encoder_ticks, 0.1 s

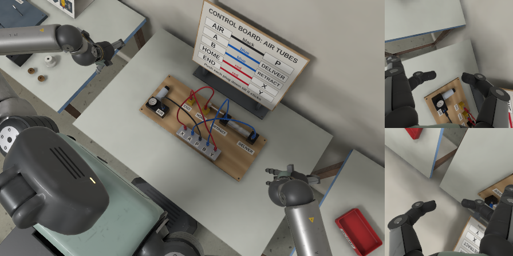R joints 96 81 -102 133 -75 -37 11, 483 -418 244, 52 -24 -82, -45 74 -50, 46, tips 0 -33 129, 23 102 130, 0 31 130, -23 101 131. L joints 115 82 -121 133 -72 -36 -64, 477 424 244, 52 24 -82, 82 -40 40, 46, tips 0 33 129, 23 -96 135, 0 -31 131, -23 -103 129. Torso joints 878. Base. Camera 177 -206 1182, 23 19 -95, 60 -80 -1
3145,2972,891,3556,1194,1629,2176,46,0,-33,129,23,102,130,0,31,130,-23,101,131,3352,2982,669,3564,1229,1641,1320,46,0,33,129,23,-96,135,0,-31,131,-23,-103,129,878,0,0,2048

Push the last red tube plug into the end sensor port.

done
